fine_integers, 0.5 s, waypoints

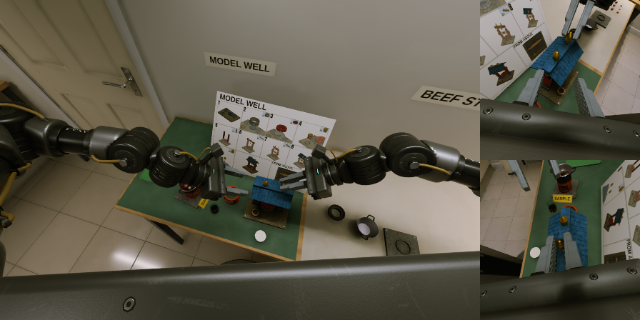R 375 -149 192, 10 78 -61, 99 -12 0, 14. L 374 -20 210, 6 -79 -60, -100 -8 0, 50. Base. Camera 121 -4 708, 56 -3 -83, -5 -100 0
37458,-14885,19174,-17958,-15875,-8822,1380,37445,-2018,20968,17417,-16158,8696,4974,0,0,0

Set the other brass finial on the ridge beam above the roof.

37469,-14884,18373,-17961,-15875,-8824,132,37442,-2016,20974,17415,-16158,8699,4974,12,0,1
